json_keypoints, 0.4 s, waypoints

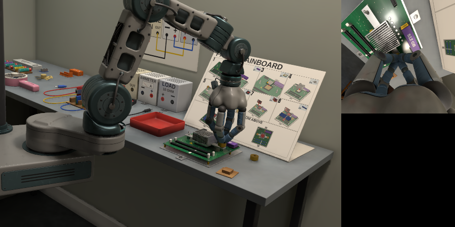R 513 -188 60, 1 -1 -100, 56 -83 1, 1, tips 0 -10 156, 11 0 157, 0 10 156, -10 0 156. Base. Camera -235 -1089 469, 50 81 -29, 86 -50 9
{"arm": {"points": [512.1, -186.9, 180.1, 507.2, -179.2, 60.1, 518.8, -196.3, 60.3], "thumb": [0.0, -9.9, 155.8], "index": [11.4, 0.0, 156.7], "middle": [0.0, 9.8, 156.0], "ring": [-10.5, 0.0, 155.9]}, "base": [0.0, 0.0, 0.000]}

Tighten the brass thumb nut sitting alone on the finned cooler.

{"arm": {"points": [512.8, -187.6, 171.9, 515.7, -179.0, 51.8, 509.2, -197.9, 52.0], "thumb": [0.0, 1.8, 149.7], "index": [-8.1, 0.0, 144.6], "middle": [0.0, -7.8, 145.3], "ring": [8.2, 0.0, 144.7]}}
